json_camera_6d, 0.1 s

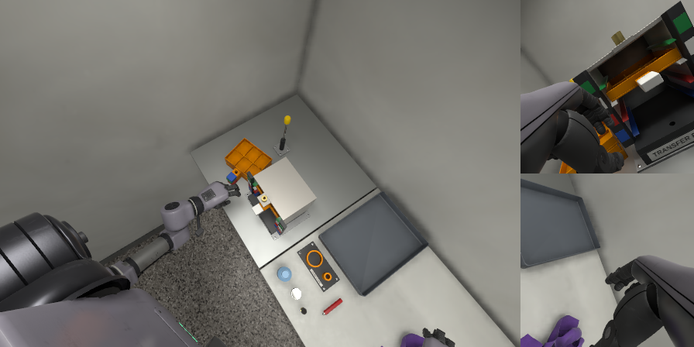R 417 467 606, 28 59 75, 58 -73 36, 96, tips 15 -12 123, 26 105 124, 5 106 125, -16 106 122, -40 102 103. L -104 90 882, 41 10 91, -70 67 24, 34, tips 15 -22 124, 23 -71 125, 5 -71 125, -11 -40 66, -27 -38 59. Base. Head 39 69. Camera 994, 0 -36 -93
{"right": {"position": [0.417, 0.467, 0.606], "rotation": [-0.767, -0.335, 0.547, 0.578, -0.732, 0.362], "gripper": 0.096, "thumb": [0.015, -0.012, 0.123], "index": [0.026, 0.105, 0.124], "middle": [0.005, 0.106, 0.125], "ring": [-0.016, 0.106, 0.122], "little": [-0.040, 0.102, 0.103]}, "left": {"position": [-0.104, 0.090, 0.882], "rotation": [0.584, 0.735, -0.344, -0.703, 0.670, 0.237], "gripper": 0.034, "thumb": [0.015, -0.022, 0.124], "index": [0.023, -0.071, 0.125], "middle": [0.005, -0.071, 0.125], "ring": [-0.011, -0.040, 0.066], "little": [-0.027, -0.038, 0.059]}, "base": [0.000, 0.000, 0.000], "head": [0.683, 1.200]}

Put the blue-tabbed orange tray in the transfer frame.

{"right": {"position": [0.418, 0.467, 0.606], "rotation": [-0.767, -0.335, 0.548, 0.578, -0.732, 0.362], "gripper": 0.096, "thumb": [0.015, -0.012, 0.123], "index": [0.026, 0.105, 0.124], "middle": [0.005, 0.106, 0.125], "ring": [-0.016, 0.106, 0.122], "little": [-0.040, 0.102, 0.103]}, "left": {"position": [-0.112, 0.047, 0.908], "rotation": [0.622, 0.696, -0.359, -0.693, 0.702, 0.162], "gripper": 0.034, "thumb": [0.015, -0.022, 0.124], "index": [0.023, -0.071, 0.125], "middle": [0.005, -0.072, 0.125], "ring": [-0.011, -0.040, 0.066], "little": [-0.027, -0.038, 0.059]}, "base": [0.000, 0.000, 0.000], "head": [0.680, 1.200]}
